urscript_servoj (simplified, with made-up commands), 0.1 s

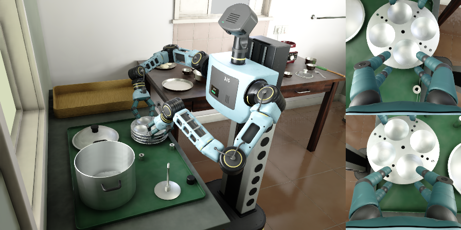R joints 35 85 -44 120 -68 64 -151, 392 -241 77, 5 57 -82, 100 -7 0, 49, tips 19 -33 131, 19 33 131, -19 33 131, -19 -33 131. L joints 47 20 -59 112 -117 80 -102, 391 -83 76, 4 -57 -82, -100 -7 0, 50, tips 19 33 131, 19 -33 131, -19 -33 131, -19 33 131. Torso joints 588. Base. Camera 848 902 767, -41 -77 -49, -89 45 4
right: servoj([0.6052, 1.4847, -0.7616, 2.0873, -1.1843, 1.1249, -2.6374])
right: rq_move(142)
right: set_thumb([0.019, -0.033, 0.131])
right: set_index([0.019, 0.033, 0.131])
right: set_middle([-0.019, 0.033, 0.131])
right: set_ring([-0.019, -0.033, 0.131])
left: servoj([0.8267, 0.3557, -1.0226, 1.9626, -2.0465, 1.3971, -1.7824])
left: rq_move(140)
left: set_thumb([0.019, 0.033, 0.131])
left: set_index([0.019, -0.033, 0.131])
left: set_middle([-0.019, -0.033, 0.131])
left: set_ring([-0.019, 0.033, 0.131])
set_torso([0.588])
set_base([0.000, 0.000, 0.0000])

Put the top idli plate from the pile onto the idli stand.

right: servoj([0.6153, 1.4742, -0.7552, 2.0974, -1.1936, 1.1342, -2.6117])
right: rq_move(141)
right: set_index([0.019, 0.034, 0.131])
right: set_middle([-0.019, 0.034, 0.131])
right: set_ring([-0.019, -0.034, 0.131])
left: servoj([0.8398, 0.3401, -1.0227, 1.9555, -2.0451, 1.4043, -1.7726])
left: set_thumb([0.019, 0.033, 0.130])
left: set_index([0.019, -0.034, 0.131])
left: set_middle([-0.019, -0.034, 0.131])
left: set_ring([-0.019, 0.034, 0.131])
set_base([0.000, 0.000, -0.0002])
